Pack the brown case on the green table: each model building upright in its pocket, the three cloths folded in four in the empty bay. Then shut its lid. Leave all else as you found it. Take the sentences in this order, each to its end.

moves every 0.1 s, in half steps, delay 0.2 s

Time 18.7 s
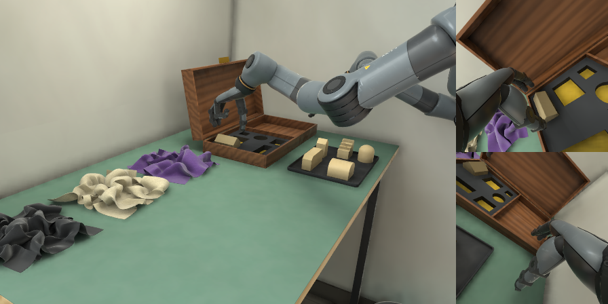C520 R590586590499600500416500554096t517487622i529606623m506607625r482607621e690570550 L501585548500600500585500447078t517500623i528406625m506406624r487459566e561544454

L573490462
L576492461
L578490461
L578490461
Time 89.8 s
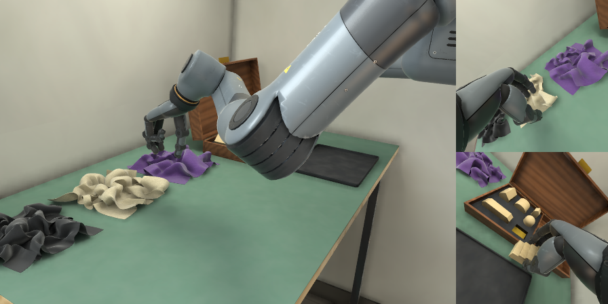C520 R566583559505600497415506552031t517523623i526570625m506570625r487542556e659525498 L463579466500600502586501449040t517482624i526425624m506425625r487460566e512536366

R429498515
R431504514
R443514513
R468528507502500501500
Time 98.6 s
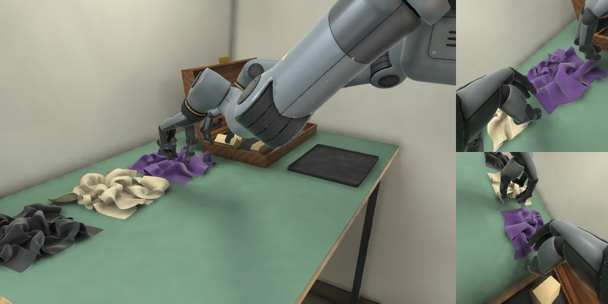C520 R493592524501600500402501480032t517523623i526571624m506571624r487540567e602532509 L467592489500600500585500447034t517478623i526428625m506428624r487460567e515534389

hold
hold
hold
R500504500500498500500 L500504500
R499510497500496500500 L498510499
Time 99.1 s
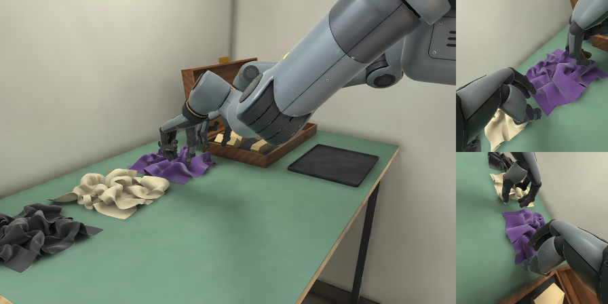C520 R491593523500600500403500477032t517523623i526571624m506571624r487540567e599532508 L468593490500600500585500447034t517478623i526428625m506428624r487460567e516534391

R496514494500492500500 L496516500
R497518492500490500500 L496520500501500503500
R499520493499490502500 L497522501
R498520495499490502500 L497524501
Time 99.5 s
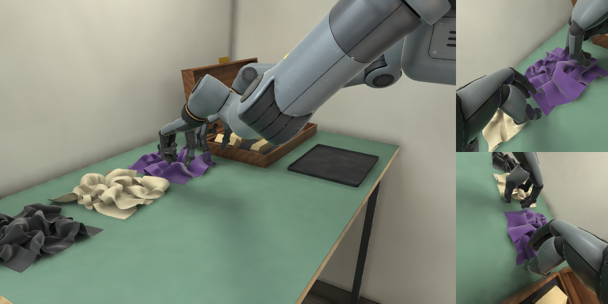C520 R490595522500600500404500473032t517523623i526571624m506571624r487540567e598532508 L467596490500600500585500447034t517478623i526428625m506428624r487460567e516534391

R498520495499490502500 L497522501
R498520495499490502500 L497522501502500501500
R499524497 L497524501
R501526498 L500524500
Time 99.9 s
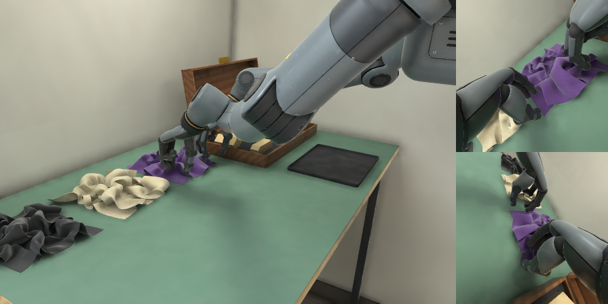C520 R490600520499600499406498466032t517523623i526571624m506571624r487540567e595532507 L466601490499600500585501447034t517478623i526428625m506428624r487460567e517534393

R501524498 L500518500
R500516500 L500512500
R500508500
hold
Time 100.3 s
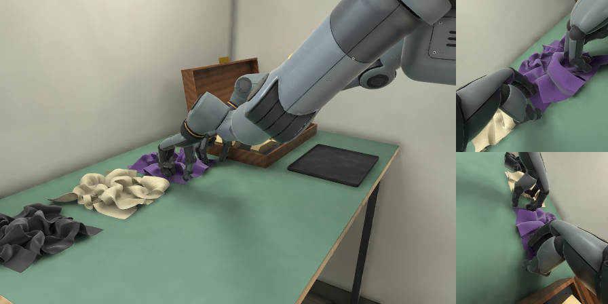C520 R489605520498600499407498464032t517523623i526571624m506571624r487540567e593532506 L466605490499600501585502447034t517478623i526428625m506428624r487460567e519534395

L501500498
hold
hold
R500502500 L500502500
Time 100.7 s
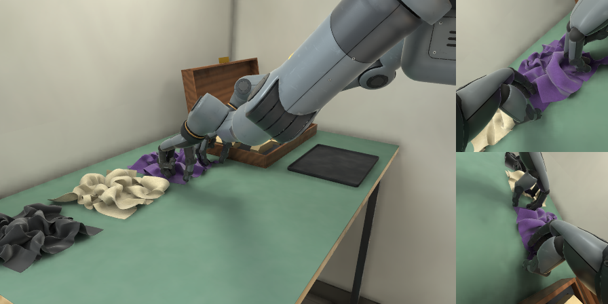C520 R489606520498600499407498464032t517523623i526571624m506571624r487540567e593532505 L466606490499600501585502447034t517478623i526428625m506428624r487460567e519534395

R500504500 L500504500
R500506500 L499506502
R500506500m500501500 L500506500
Rm500501501 L500506500
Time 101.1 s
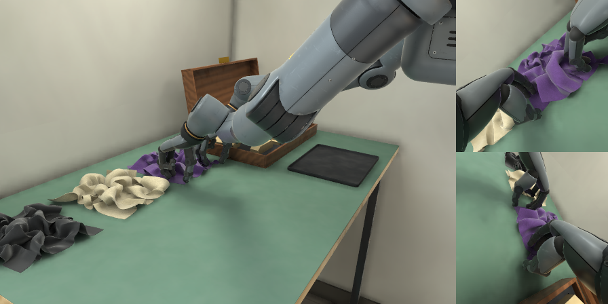C520 R489606520498600499407498464032t517523623i526571624m506571624r487540567e593532505 L466606490499600501585502447034t517478623i526428625m506428624r487460567e519534395

R500504500 L500506500
L500506500
R502506501m500502501 L500506500
R504506502501500498500 L499508502
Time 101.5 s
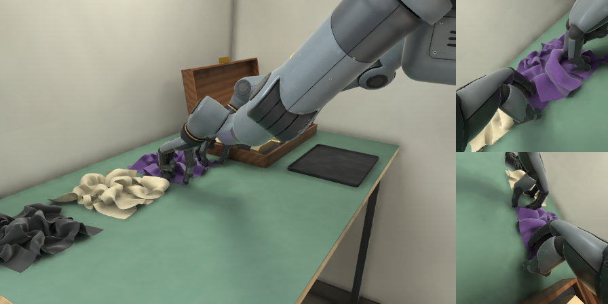C520 R489607520498600499407498464031t517523623i526571624m506570624r487540567e592532505 L466607490499600501585502447034t517478623i526428625m506428624r487460567e519534396

Rm500503501 Lt500500501
hold
hold
L501508498
R499508502 L501508498498500499500
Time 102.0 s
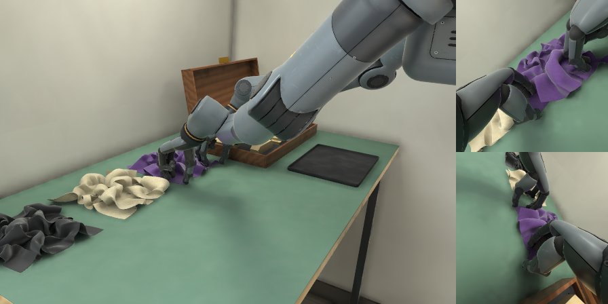C520 R490606520498600500407498464032t517523623i526571624m506571624r487540567e592532505 L466607490499600501585502447034t516479624i526428625m506428624r487460567e519534397

L500508500497500496500
L497508501496500494500
Rm500502502 L497508501494500493500t501501500
L500508500494500493500i500499500
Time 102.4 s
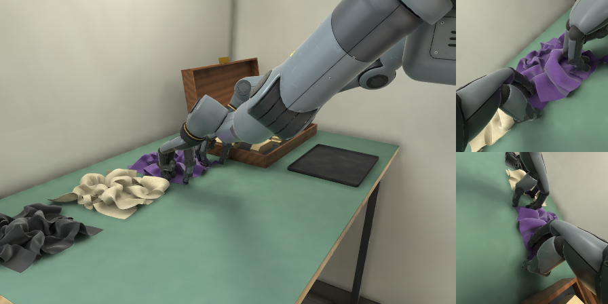C520 R489607520498600500407498464032t517523623i526571624m506571624r487540567e592532505 L466607490501600500584499447033t516478624i526429624m506428624r487460567e519533397

Rm500503502 Lm500500501
hold
Li500499501m500500501
hold
Li500498501
hold
Rm500504501
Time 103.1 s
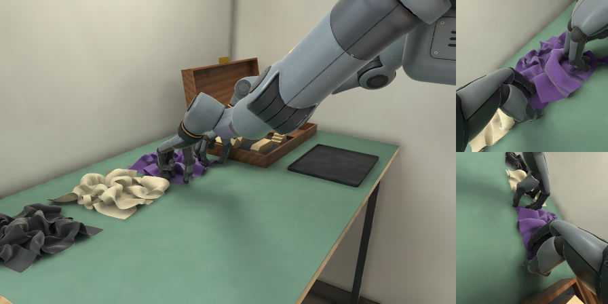C520 R489606520498600500407498464032t517523623i526571624m506570625r487540567e592532505 L466607490504600498584496447034t517479624i526429625m506428625r487460567e519532399

hold
Rt500504500i500496500m500496500 L500510500498500499500t500494500i500505500m500505500
L501510498499500502500
Ri500496500 L501510498501500503500t499494500i499506500m500505500
Rt500503500i500496500m500495500 L504510497503498504500t499495500i499507500m500506500
R505510503t500503500i500496500 L504510497501498503500t500495500i499507500m500505500
Ri500496500m500501500 Lt500495500i500502499m500506500
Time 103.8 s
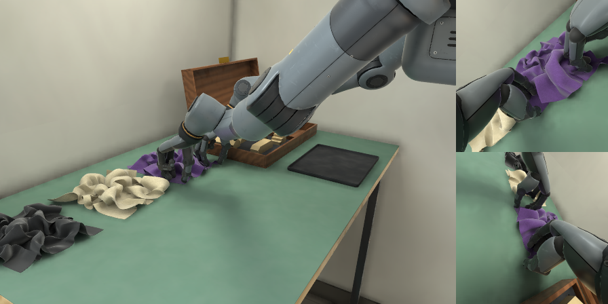C520 R489607520498600500407498464025t517526623i525568624m506568624r487540567e592532505 L466607491502600499585498447025t517473624i525431625m506432625r487460567e519533398

Rt500503500i500496500 Lt500495500m500506500
Rt500503500i500496500 Lt500495500m500506500
Ri500495500 Lt500494500m500506500
Rt500503501i499494500m500501501 Lt500494500m500506500
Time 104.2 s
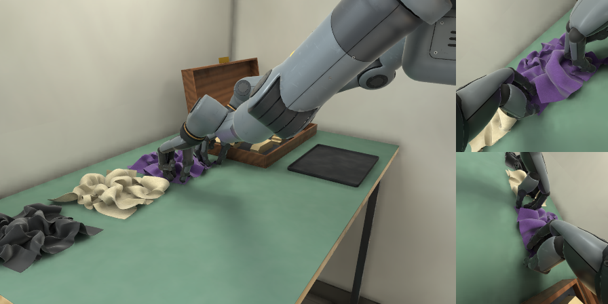C520 R489607520498600500407498464020t517529623i525563625m506568624r487540567e592532505 L466607491500600500585500447016t517468624i525431625m506439625r487460567e520533398

Rt500503501i500498500 Lt500493499m500506499
R502510501t500504500i500499499 L497508496t500492499m500506499
Rt500506499 Lt501491499m500502499
Rt500506499 Lt501491499
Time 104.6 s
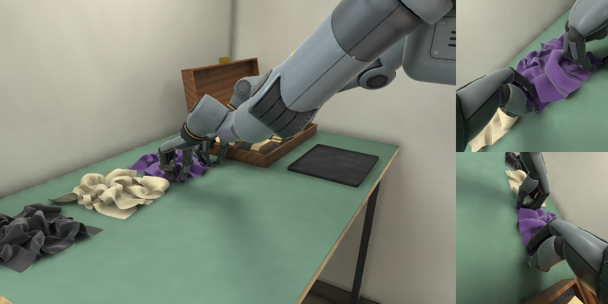C520 R489606520498600499407497464017t517532624i525562626m506569624r487540567e592532505 L466607491500600500585500447009t516465625i525433625m506444625r487460567e520533398

R501510503 Lm500502499
Rt500504500 L496510498t502485494i500506498m500507497r500500499
Rt500503500 Lt503474489i499512497m500512495r500500497
Rt500503500 L496508500t504469485i499514496m500514493
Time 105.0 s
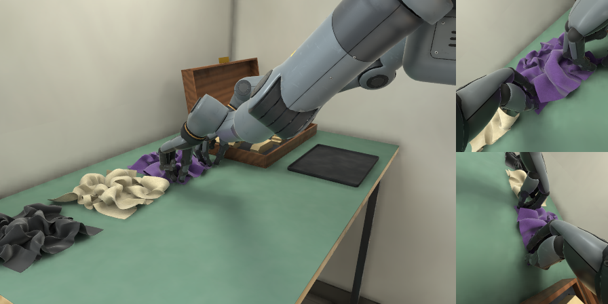C520 R489607520498600500407498464011t517538623i525561625m506569624r487540567e592532505 L467607490500600500585499447005t516461625i525433625m506446625r487460567e520533398

Rt500504500 L497504501r500500497
Rt500505500 Lt502481489m500510494r500500497
Lr500500497
Rt500507499 Lm500509495r500500497
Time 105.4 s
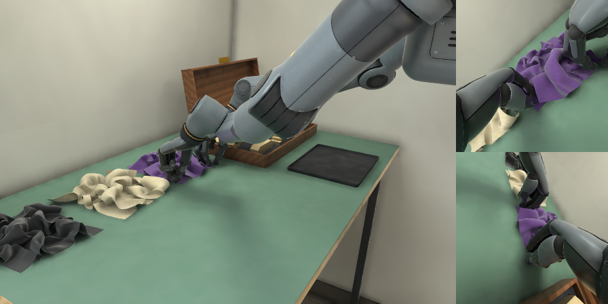C520 R489607520498600500407498464009t517539624i525561625m506569624r487540567e592532505 L466608490500600500585499447000t518449621i525440623m506453622r487460563e520533398

Rt501512496i500495499m500495499r500500498 Lr500500497
Rt502522491i499489497m500489497r500500497
Rt503527486i499485495m500486495 L497506501r500499498
Rt503522488r500500497 Lt503481490
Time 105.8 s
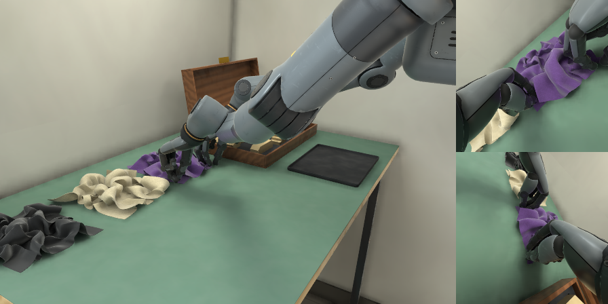C520 R489606520498600500407498464004t517544624i525561625m506569624r487540567e592532505 L466608490500600500585500447000t518449621i525440623m506453622r487460560e520533397

R505508504i499487495r500500497 L499506502r500499499
Rt504516491r500500497 Lr500499499
Rr500500497 Lr500499499
Ri499486495r500500497 Lr500499499
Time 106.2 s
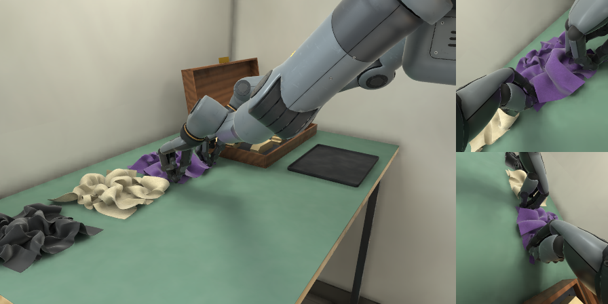C520 R489607520498600499407498464000t516555619i525559624m506560622r487540563e592532505 L466608490500600500585500447000t518449621i525441623m506453622r487459558e520533398

Rm500494498 Lr500499499
Rr500501497
hold
L500506500
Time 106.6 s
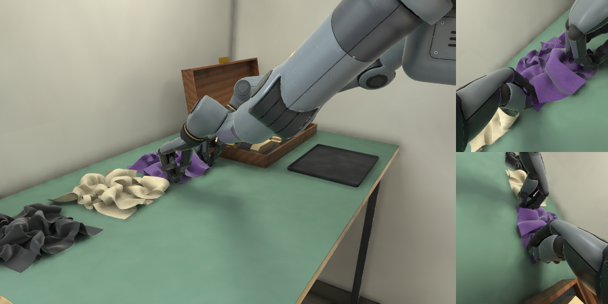C520 R489607520498600499407498464000t516555619i525559624m506560622r487540559e592532505 L466608490500600500585500447000t518449621i525441623m506453622r486457557e520533398

Rr500501499 L501506498
L502506496
Rr500502499 L504508495
L505508494
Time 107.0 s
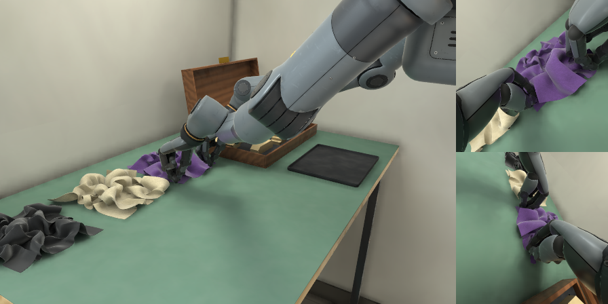C520 R489607520498600499407498464000t516555619i525559625m506560622r487541557e592532505 L466608490500600500585500447000t518449621i525440623m506453622r486457556e520533397

L505508494
L504508491
R503510504 L504508491498500499500
L504508491
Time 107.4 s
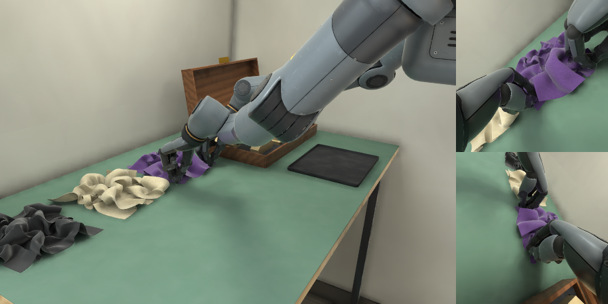C520 R489607520498600499407498464000t516555619i525559625m506560622r486543556e592532505 L467608490500600500585500447000t518448620i525439623m506453622r486457556e520534396

L503508493
hold
hold
R503504504 L502504496
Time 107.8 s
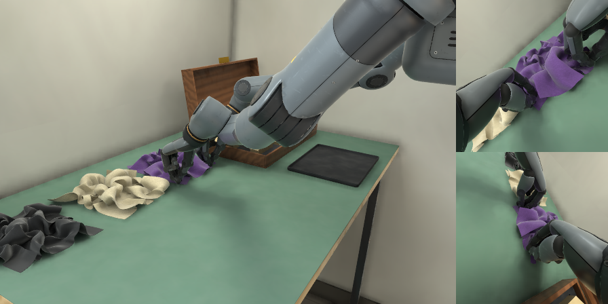C520 R489607520498600499407498464000t516555619i525559624m506560622r486543556e592532505 L468608488500600500585500447000t518448620i525439623m506454622r486457556e520535394

R503500504 L502498496
R502494501 L499492497
R500486500 L500484500
R498482499 L502480501
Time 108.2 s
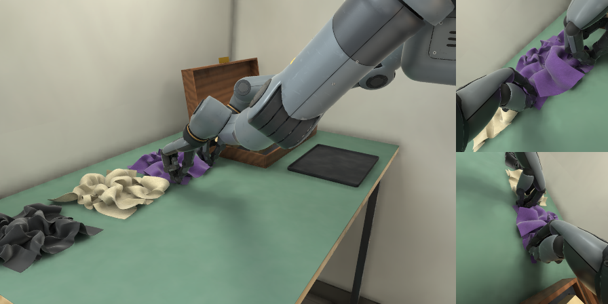C520 R489607520499600499407498464000t516555619i525559624m506560622r486543556e592532505 L468607488500600499585500447000t518447620i525439623m506454622r486457556e520536393

R498482499 L500482500
R499486497 L500486500
R500490500t501490504i500498500m500503502r501497511 L500490500t501489494i499507498m500504497r500499498
Rt501492504i500495500m500500502 L500494500t500497498i500502500m500501500
